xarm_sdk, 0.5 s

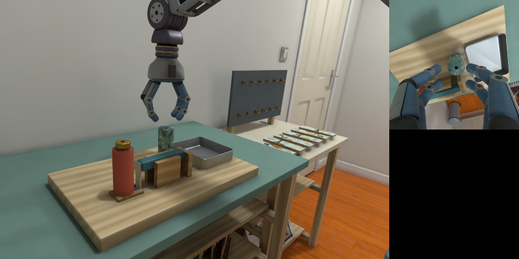R 386 -660 172, 1 1 -100, -95 31 0, 47, tips 18 -32 147, 18 31 147, -18 32 147, -18 -32 147. Base. Camera 809 -100 347, -66 -69 -29, -73 68 6
arm.set_servo_cartesian([386.4, -659.7, 171.7, -179.8, 0.6, -108.2])
arm.set_gripper_position(315)
arm.move_thumb(18.3, -31.5, 146.9)
arm.move_index(18.4, 31.2, 147.1)
arm.move_middle(-18.4, 31.9, 146.8)
arm.move_ring(-18.4, -32.1, 147.2)
base.move(0.0, 0.0, 0.0)

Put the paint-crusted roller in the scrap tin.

arm.set_servo_cartesian([380.3, -662.5, 164.9, -180.0, 0.3, -108.1])
arm.set_gripper_position(316)
arm.move_thumb(18.3, -31.3, 146.9)
arm.move_index(18.4, 31.3, 147.0)
arm.move_middle(-18.4, 31.4, 146.8)
arm.move_ring(-18.4, -31.5, 147.1)
